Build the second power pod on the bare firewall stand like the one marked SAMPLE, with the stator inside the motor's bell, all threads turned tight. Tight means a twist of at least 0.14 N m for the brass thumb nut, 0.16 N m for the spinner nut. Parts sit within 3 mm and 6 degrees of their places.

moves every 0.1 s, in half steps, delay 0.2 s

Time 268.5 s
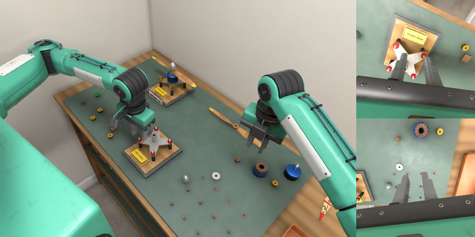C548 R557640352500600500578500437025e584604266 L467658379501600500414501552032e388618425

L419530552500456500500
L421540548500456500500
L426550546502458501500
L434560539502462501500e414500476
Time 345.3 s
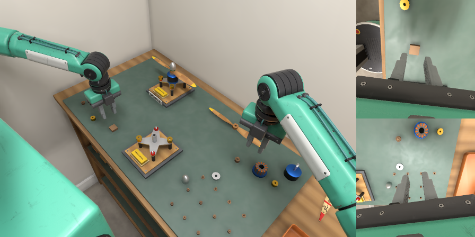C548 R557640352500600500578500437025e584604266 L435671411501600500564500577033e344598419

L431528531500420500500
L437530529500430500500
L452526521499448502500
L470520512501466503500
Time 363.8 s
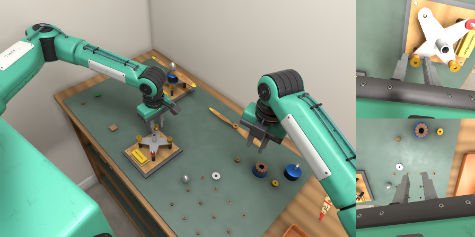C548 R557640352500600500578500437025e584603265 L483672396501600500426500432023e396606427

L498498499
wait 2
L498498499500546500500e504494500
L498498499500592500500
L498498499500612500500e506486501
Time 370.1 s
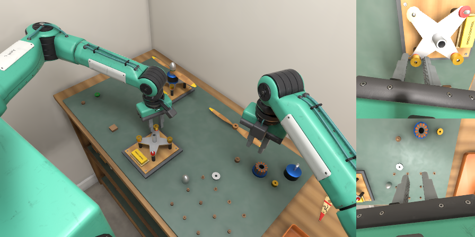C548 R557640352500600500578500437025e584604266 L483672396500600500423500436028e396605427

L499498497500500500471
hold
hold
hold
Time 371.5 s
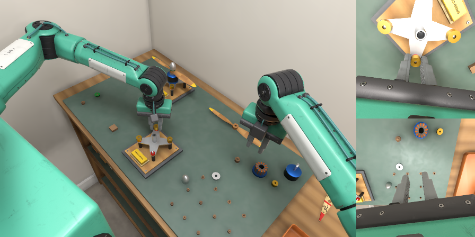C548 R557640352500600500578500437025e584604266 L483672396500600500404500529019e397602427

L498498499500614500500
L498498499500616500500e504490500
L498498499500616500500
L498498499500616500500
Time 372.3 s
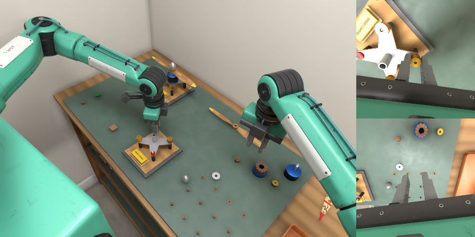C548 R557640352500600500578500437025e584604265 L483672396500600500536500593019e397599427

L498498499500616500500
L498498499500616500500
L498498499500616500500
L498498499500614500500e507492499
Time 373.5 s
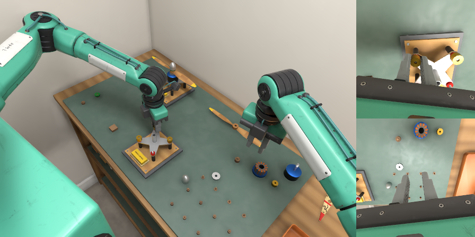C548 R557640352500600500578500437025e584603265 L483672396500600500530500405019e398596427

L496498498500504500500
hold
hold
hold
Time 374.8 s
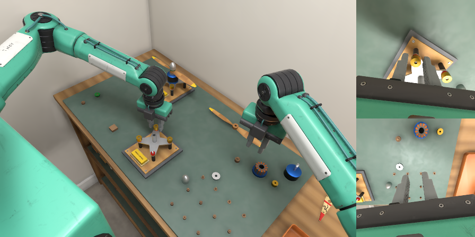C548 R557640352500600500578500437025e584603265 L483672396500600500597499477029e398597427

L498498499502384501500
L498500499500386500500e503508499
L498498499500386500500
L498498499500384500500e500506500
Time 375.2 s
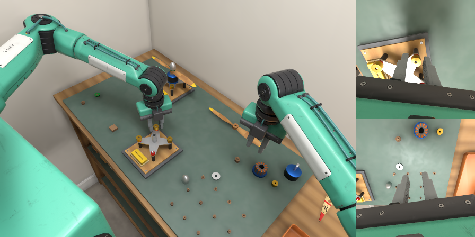C548 R557640352500600500578500437025e584603265 L483672396500600500583500555029e398599427

L499500497500384500500
L498498499501386498500e503506499
L498498499500386500500
L498498499500384500500
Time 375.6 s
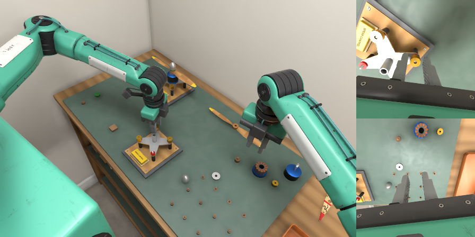C548 R557640352500600500578500437025e584603265 L483672396500600500516500599029e397600427

L498498499500384500500e500506500
L496498498500386500500
L496498498500386500500
L498500499500384500500e500508500
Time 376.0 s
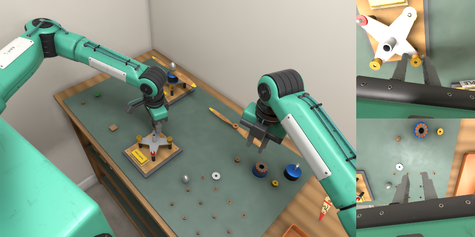C548 R557640352500600500578500437025e584603265 L483672396500600500438500579029e397601427

L498498499501384498500
L498498499501386498500
L498498499500386500500
L498498499500384500500e505508498
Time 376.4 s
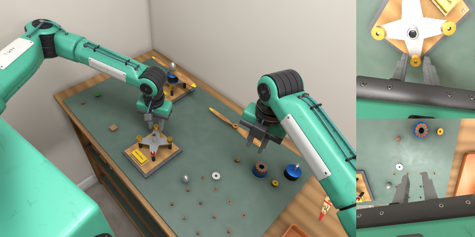C548 R557640352500600500578500437025e584603265 L483672396501600500400501508029e396603427

L498498499500392500500
L499498497500430500500
L498500499500472500500
hold
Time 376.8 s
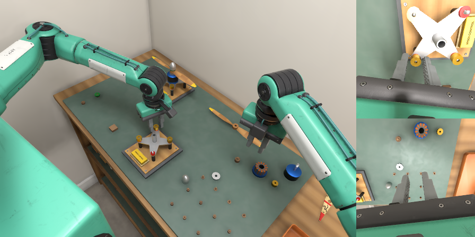C548 R557640352500600500578500437025e584603265 L483672396500600500423500436029e396605427

L496498498500500500471
L496498498
hold
hold
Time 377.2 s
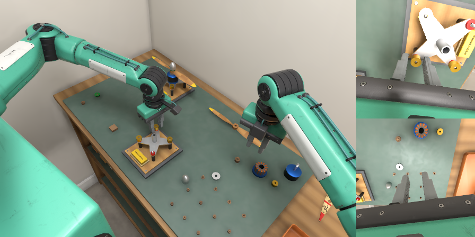C548 R557640352500600500578500437025e584603265 L483672396500600500427500432019e396605427

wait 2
L498498499500546500500
L498498499500590500500e504492500
L498498499500610500500
L498498499500612500500e504490500
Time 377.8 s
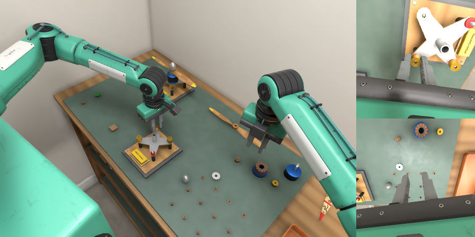C548 R557640352500600500578500437025e584603265 L483672396500600500414500449018e397604427

L498498499500612500500
L498498499500612500500e504492500
L498498499500612500500
L498498499500612500500e504492500
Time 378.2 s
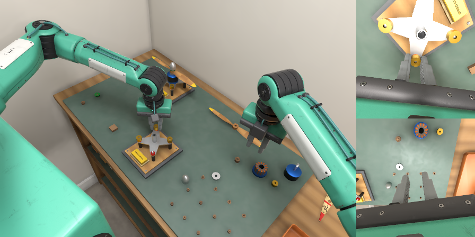C548 R557640352500600500578500437025e584603265 L483672396500600500403500526017e397602427

L498498499500612500500
L498498499500614500500e504492500
L498498499500614500500
L498498499500612500500
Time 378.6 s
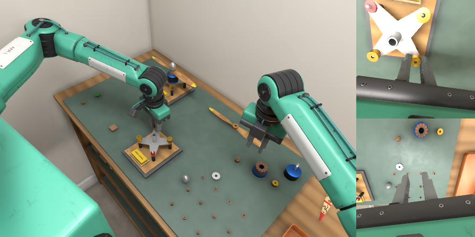C548 R557640352500600500578500437025e584603265 L483672396501600500452500588017e397601427

L498498499500612500500e504492500
L498498499500612500500
L498498499500612500500
L497498501500612500500e504490500
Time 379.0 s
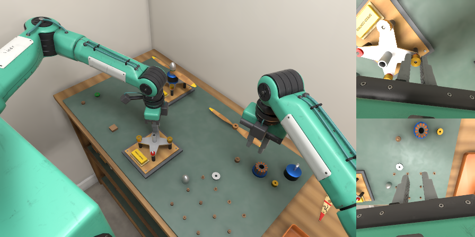C548 R557640352500600500578500437025e584603265 L483672396501600500530500595017e397599427

L497498501500612500500
L497498501500612500500
L497498501500612500500
L497498501500612500500e507490499
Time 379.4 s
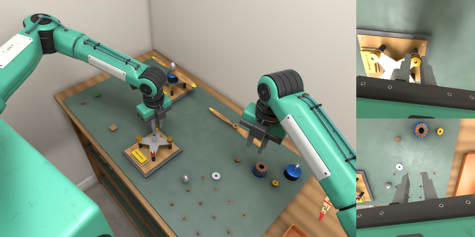C548 R558640352500600500578500437025e584604266 L483672396501600500589500545017e398598427

L497498501500612500500
L497498501500614500500
L497498501500614500500
L497498501500612500500e504496500
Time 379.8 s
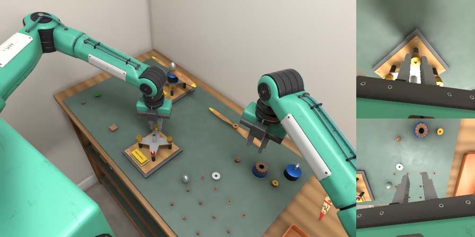C548 R557640352500600500578500437025e584603265 L483672396500600500594500467017e398597427

L498498499501612498500
L498498499501606498500
L498498499500570500500
L498498499500530500500
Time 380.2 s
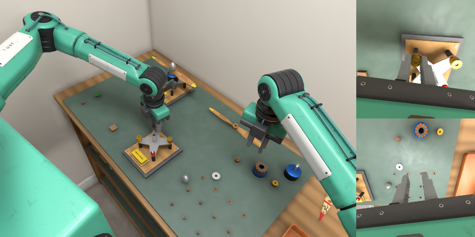C548 R558640352500600500578500437025e584603265 L483672396500600500543500410018e398596427

Le504496500
hold
hold
L497498501500530500500
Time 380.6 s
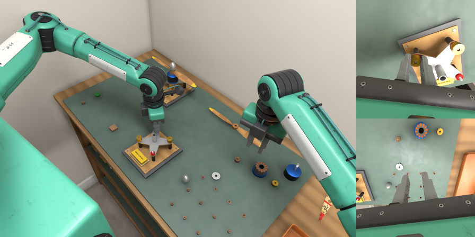C548 R557640352500600500578500437025e584603265 L483672396500600500523500403018e398596427

L497498501500554500500
L497498501500544500500
hold
hold
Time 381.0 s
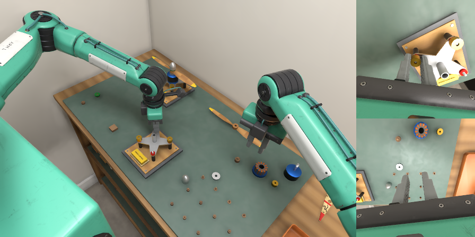C548 R558640352500600500578500437025e584603265 L483672396500600500500500400019e398596427

hold
L497498501500514500500
L496498500500526500500
L497498501500522500500
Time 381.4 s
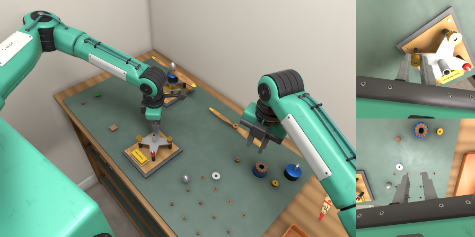C548 R558640352500600500578500437025e584603265 L483672396500600499496500400018e398596427

hold
hold
L498498499503500499511
hold
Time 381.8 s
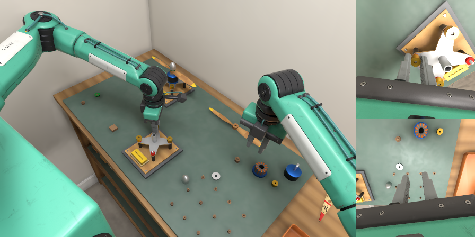C548 R557640352500600500578500437025e584603265 L483672396500600499483499401018e398596427

hold
hold
hold
hold
R511514496500486500508e498502504 L497476501500492500500e500484500
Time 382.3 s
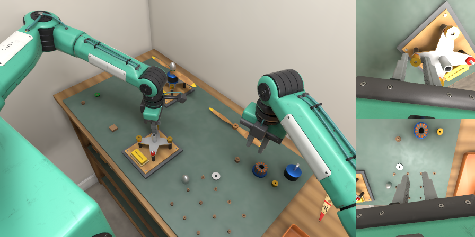C548 R557640352500600500578500437025e584603265 L483672396500600500483501401029e398596427

R524532496500468500500e501518489 L494450504500484500500e493472501
R539552492502446501500e501526480 L480428513500476500500e470462503
R546564491502430501500e500526478 L462420524498468499500e448460501
R554570490500420500500 L443420539500464500500
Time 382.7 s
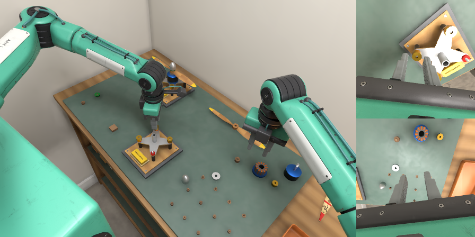C548 R562646352500600500590500455033e584606263 L482664397500600500493500400029e396591427

R554574490500412500500 L429430550500460500500
R554576490501410498500 L419442556500460500500
R554578490503410499500 L416450559499458502500
R551578491500418500500 L416458559499458502500e409488487
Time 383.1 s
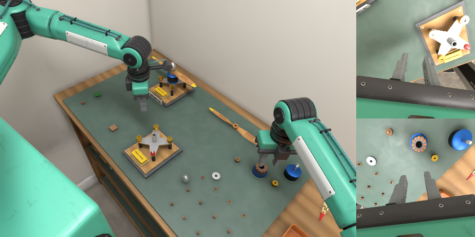C548 R574662350500600500599500514033e584611258 L469649407501600500521500402029e378584427

R548574492500428500500 L415464561500460500500e409492482
R534560494501446498500 L412470562500460500500e410498479
R520542496501464498500 L409474563499460502500e414504476
R507518499503482499500 L411480564499462502500e424504474
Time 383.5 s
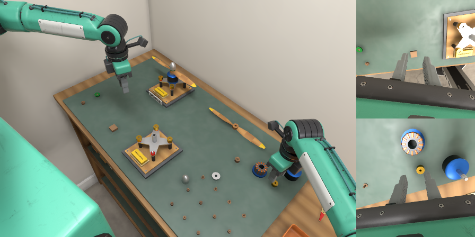C548 R584678348500600499579501561033e583615256 L451642420501600500548500412029e357583423

L415486561500468500500
R498498499 L435496546502478501500
L456504530502486501500
L480504513502492501500
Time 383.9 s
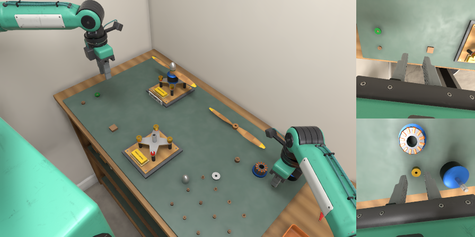C548 R585680349500600501574500567033e583616256 L434639432501600500567499426029e342584417

hold
L499498497
hold
R499500497
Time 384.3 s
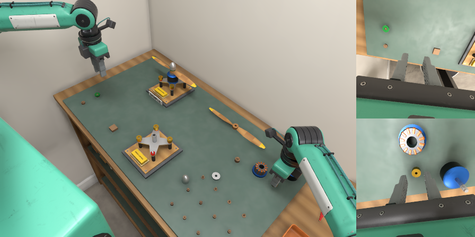C548 R585680349500600501574500567033e583616256 L432640434500600500570500428029e340585416

R501512498
R501524498
R500530500
R500530500
R501522498
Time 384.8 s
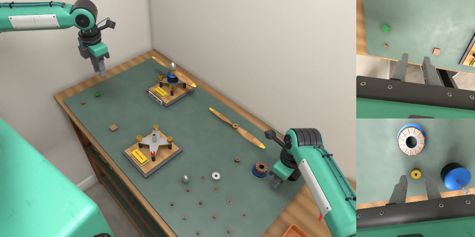C548 R585684349500600500574500567033e583618256 L432640434500600500570500428029e340585416

R499512497
hold
hold
R499500497500500500467
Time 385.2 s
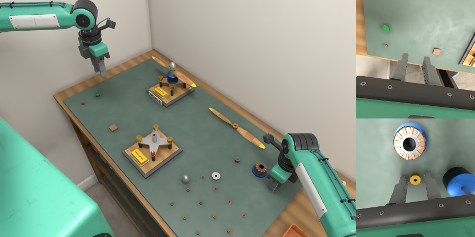C548 R585688349500600501574500567033e582619256 L432640434500600500570500428029e340585416

hold
hold
hold
hold
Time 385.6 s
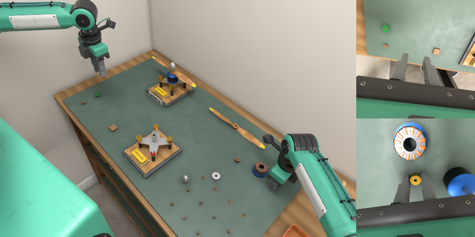C548 R585688349500600501574500567019e582619256 L432640434500600500570500428029e340585416

hold
R498486499500486500500e503488508
R494470499500468500500
R483448503500450500500
R467436504500436500500
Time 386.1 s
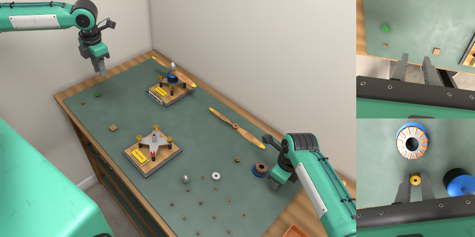C548 R585685349500600500567500574019e583617256 L432640434500600500570500428029e340585416

R444428510500426500500
R424430514500420500500
R409442518500418500500
R402452519499416502500e499482544
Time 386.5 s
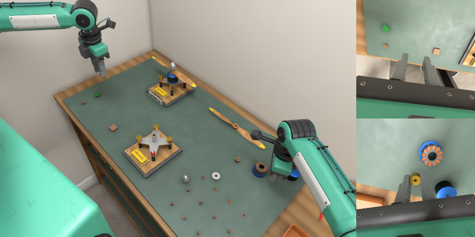C548 R574672351500600500522500597019e584612258 L432640433500600500570500428029e340585416

R398462517499416502500e497484547
R397466519500416500500e495488551
R396474518500418500500e492494558
R394478517499418502500e489494564
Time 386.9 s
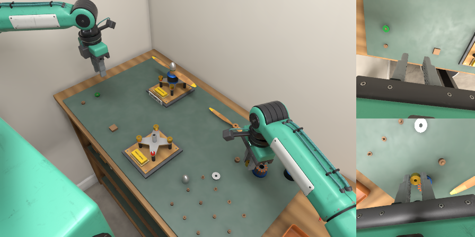C548 R554664355500600500463500593019e583609267 L432640434500600500570500428029e340585416

R393482519499418502500
R393484519502416501500
R393488519502416501500
R393492519499416502500
